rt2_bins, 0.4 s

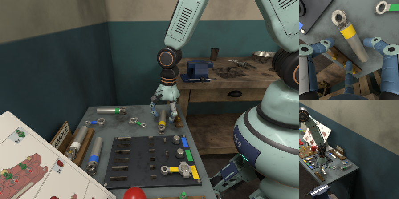R 331 -142 49, 1 -1 -100, 33 -94 1, 67, tips 0 -42 147, 36 21 147, -36 21 147. Base. Camera 422 414 432, -3 -88 -48, -100 4 -1

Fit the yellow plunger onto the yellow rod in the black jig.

0 128 128 109 128 128 129 134 128 128 128 128 128 128 128 128 128 128 128 128
